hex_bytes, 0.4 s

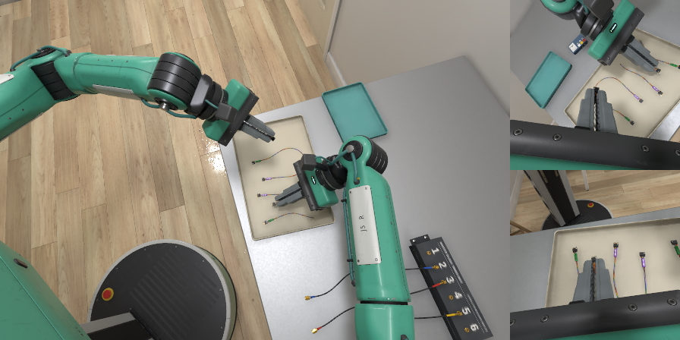R 22 648 168, -73 65 -21, -29 -1 96, 4. L -10 524 277, 70 70 -12, -61 51 -61, 4. Camera 685, -6 93 35, 100 6 0

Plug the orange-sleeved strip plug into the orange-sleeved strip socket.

9F384B6205DC6D98BBFFF7F982680B8457D97C1FFF
